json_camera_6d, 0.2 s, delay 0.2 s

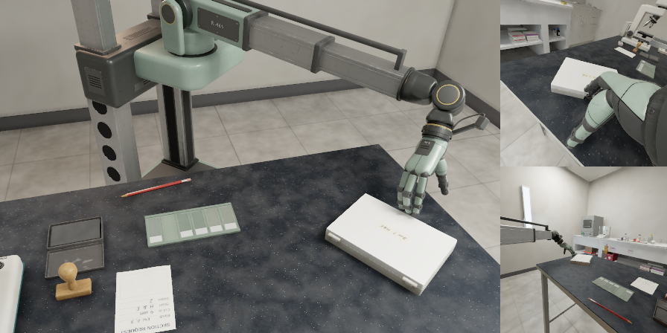R 405 76 1005, 18 92 34, -79 35 -50, 96, tips 15 -13 123, 21 106 124, 5 106 125, -12 106 121. Camera 701, 2 -80 -60
{"arm": {"position": [0.405, 0.076, 1.005], "rotation": [0.582, 0.180, -0.793, -0.792, 0.346, -0.503], "gripper": 0.096, "thumb": [0.015, -0.013, 0.123], "index": [0.021, 0.106, 0.124], "middle": [0.005, 0.106, 0.125], "ring": [-0.012, 0.106, 0.121]}}

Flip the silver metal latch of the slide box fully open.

{"arm": {"position": [0.406, 0.077, 1.006], "rotation": [0.581, 0.180, -0.794, -0.792, 0.350, -0.500], "gripper": 0.096, "thumb": [0.015, -0.013, 0.123], "index": [0.021, 0.106, 0.125], "middle": [0.004, 0.107, 0.125], "ring": [-0.012, 0.107, 0.122]}}
